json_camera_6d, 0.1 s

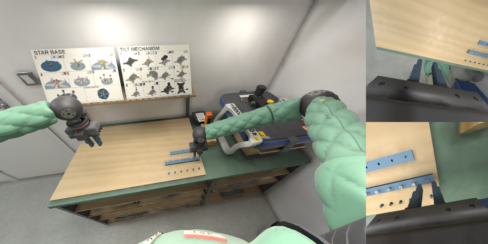R 95 220 818, 0 73 69, 99 -11 12, 24. L -415 103 580, 0 73 69, 99 -11 12, 26. Base. Head -6 43. Camera 1533, 0 -73 -69
{"right": {"position": [0.095, 0.220, 0.818], "rotation": [-0.162, -0.679, 0.716, 0.987, -0.109, 0.120], "gripper": 0.024}, "left": {"position": [-0.415, 0.103, 0.580], "rotation": [-0.162, -0.677, 0.718, 0.987, -0.108, 0.120], "gripper": 0.026}, "base": [0.000, 0.000, 0.000], "head": [-0.100, 0.749]}

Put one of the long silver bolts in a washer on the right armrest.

{"right": {"position": [0.096, 0.228, 0.827], "rotation": [-0.162, -0.679, 0.716, 0.987, -0.108, 0.120], "gripper": 0.024}, "left": {"position": [-0.415, 0.103, 0.580], "rotation": [-0.162, -0.677, 0.718, 0.987, -0.109, 0.120], "gripper": 0.026}, "base": [0.000, 0.000, 0.000], "head": [-0.100, 0.749]}
